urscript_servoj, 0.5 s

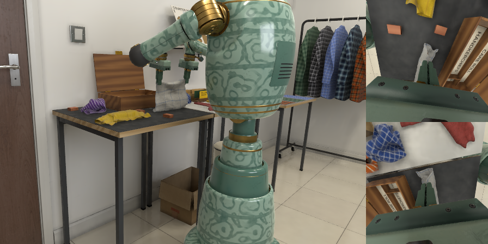R joints 60 32 -56 105 105 -133 17, 481 -158 962, 14 0 -99, -99 0 -14, 2. L joints 65 20 -63 98 101 -125 20, 483 60 962, 14 -7 -99, 99 0 14, 2. Torso joints 359. Base. Camera -597 1108 1094, 64 -74 -22, -75 -66 4
servoj([1.0448, 0.5502, -0.9783, 1.8394, 1.8241, -2.3130, 0.2915]) # right
rq_move(251) # right
servoj([1.1362, 0.3458, -1.1060, 1.7188, 1.7556, -2.1863, 0.3438]) # left
rq_move(250) # left
set_torso([0.359])
set_base([0.000, 0.000, 0.0000])

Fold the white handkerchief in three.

servoj([0.9243, 0.6052, -1.0091, 1.9783, 1.7205, -2.2525, 0.3271]) # right
rq_move(248) # right
servoj([1.0353, 0.3932, -1.1588, 1.8542, 1.6632, -2.1416, 0.4031]) # left
rq_move(249) # left
set_base([0.000, 0.000, 0.0001])
